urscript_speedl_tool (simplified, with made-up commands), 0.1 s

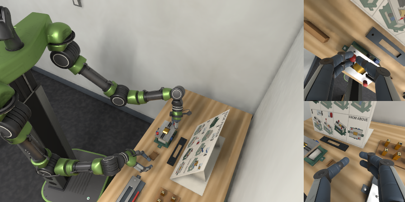R -5 1114 572, 82 57 4, 5 0 -100, 24, tips 0 -21 146, 12 20 147, -12 20 147. L 155 1122 839, 0 99 12, 2 12 -99, 4, tips 0 11 144, 12 -11 146, -12 -10 146. Base. Camera 1229, 1 74 68, 100 -1 0

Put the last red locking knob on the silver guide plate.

right: speedl(in_tool([0.000, 0.000, 0.000, 0.00, 0.00, 0.00]), a=5)
right: rq_move(206)
right: set_thumb([0.000, 0.000, 0.000])
right: set_index([0.000, 0.000, 0.000])
right: set_middle([0.000, 0.000, 0.000])
left: speedl(in_tool([0.008, -0.001, 0.039, 0.00, 0.00, 0.00]), a=5)
left: rq_move(255)
left: set_thumb([0.000, 0.000, 0.000])
left: set_index([0.000, 0.000, 0.000])
left: set_middle([0.000, 0.000, 0.000])
set_base([0.000, 0.000, 0.00])
